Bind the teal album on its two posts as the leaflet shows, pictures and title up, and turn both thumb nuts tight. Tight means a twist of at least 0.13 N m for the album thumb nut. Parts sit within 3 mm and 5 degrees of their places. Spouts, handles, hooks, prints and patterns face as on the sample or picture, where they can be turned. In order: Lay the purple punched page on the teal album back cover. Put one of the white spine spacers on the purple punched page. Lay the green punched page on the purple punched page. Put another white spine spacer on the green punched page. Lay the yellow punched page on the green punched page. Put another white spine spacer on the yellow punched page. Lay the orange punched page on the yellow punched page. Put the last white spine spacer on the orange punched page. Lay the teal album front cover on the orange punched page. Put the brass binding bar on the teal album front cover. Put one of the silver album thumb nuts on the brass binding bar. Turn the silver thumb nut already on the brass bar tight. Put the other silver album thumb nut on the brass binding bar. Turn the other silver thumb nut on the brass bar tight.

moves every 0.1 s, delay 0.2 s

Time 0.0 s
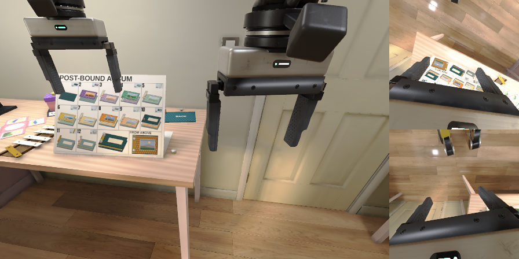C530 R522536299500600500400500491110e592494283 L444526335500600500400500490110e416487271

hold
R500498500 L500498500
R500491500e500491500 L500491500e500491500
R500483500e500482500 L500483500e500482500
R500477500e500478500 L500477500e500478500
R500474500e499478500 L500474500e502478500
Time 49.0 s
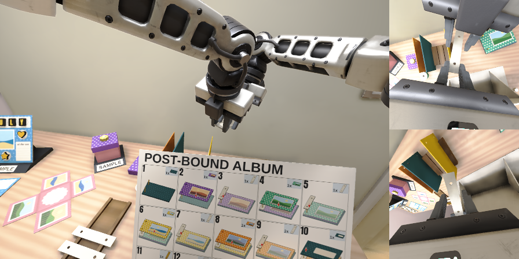C530 R524557354462591481580522445036e578512301 L517552343507589546580522444023e458485275

R500500500500500500483
hold
hold
hold
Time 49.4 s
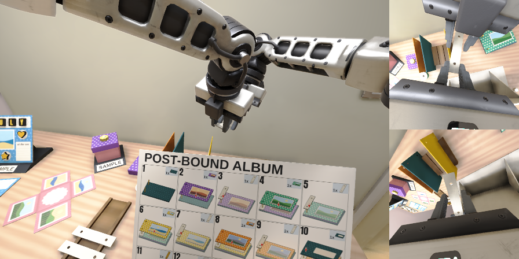C530 R523557354462590481580522445023e578512301 L517552343507589546580522444023e458485275

R500500500500500500496
hold
hold
L500500500500500500513
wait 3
R503504502501499500500 L499497498500499500500
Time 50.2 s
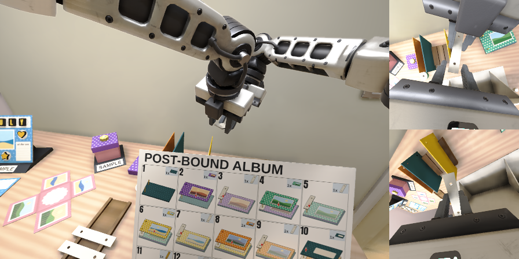C530 R523557354462590481580522445023e578512301 L517552343507589546580522444036e458485275

R507512505501498499500 L497492493499499500500e492499501
R515523506503495497500 L496498495497496499500e491504506
R522534505505491494500 L495515505493491497500
R528540504507488492500 L496528511491488497500
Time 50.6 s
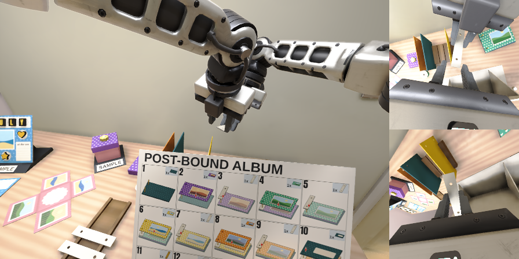C530 R526561356464591481582522447023e578513301 L517550341507589545581521445036e457484275

R529541504507487492500 L496533511490487498500e504528522
R529540504507487492500 L494532509491487498500e501528521
R529540503507487492500 L492533507491487498500e500528519
R529540503508488492500 L492533505491488499486e500528517
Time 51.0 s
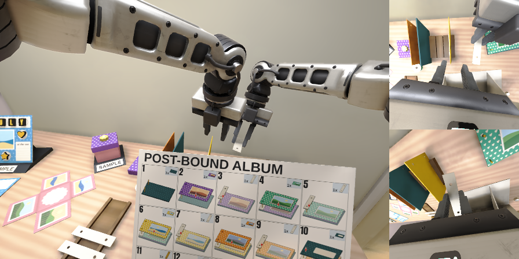C530 R537577357477596485592517464023e582518301 L515561345503594533590511459036e457492282

R529540504508488492500 L493532504492488499500e501527514
R528539504507488492500 L493526503493490500500e501523511
R526537503507488492500 L495518501495493500500e500517508
R522530503506490494500 L498509500498496500500e499510504
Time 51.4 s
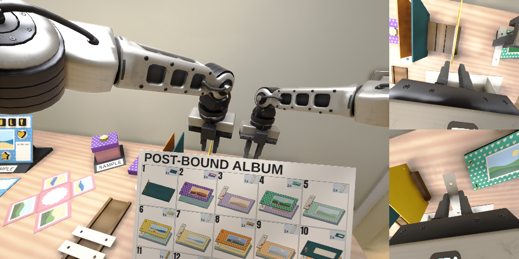C530 R550595359491599493598508484023e587523301 L511575347500598521597506475022e457504290

R515520502504493496500 L499503500e499504502
R509511501502497498500 L499500501500500500500
R503504501501499499500
L500500500
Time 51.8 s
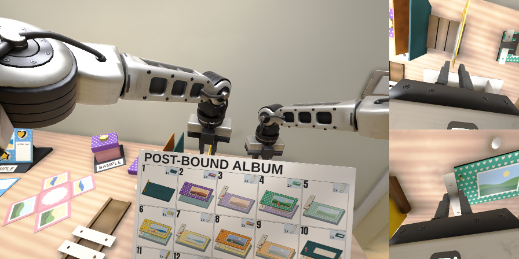C530 R558607360499600500600501497023e590527300 L510579348499598518598505480022e457510292

hold
hold
hold
R506500499 L500508501500500499500
R511501499 L499517503
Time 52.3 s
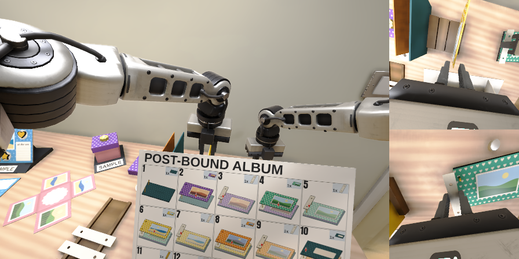C530 R559607360500600500600500498023e590528300 L510579348499598518598505480022e457510292

R513501500 L499523504499500499500
R510501500500501500500 L499523504
R506503500 L500519504500500499500
R502506500 L500514502501500499478
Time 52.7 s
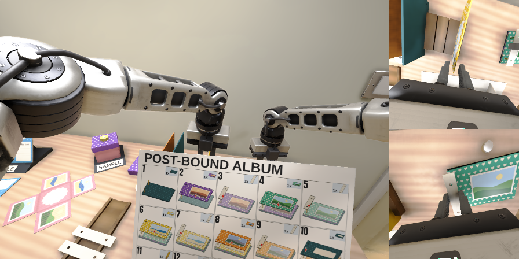C530 R563608360500600500600500497023e592528299 L510587349500599517598503479022e457513293

R500509500 L500507501
R500512500
R500515501e499512502
R500516501
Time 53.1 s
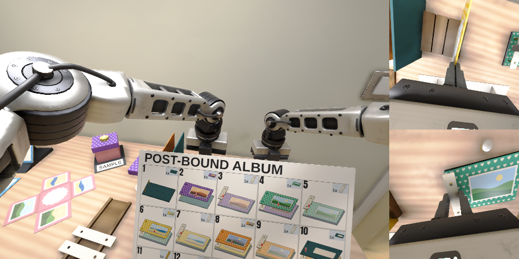C530 R564611360500600500600500497023e592529299 L510591350501598518598503480001e457517295

R500510500
hold
hold
hold
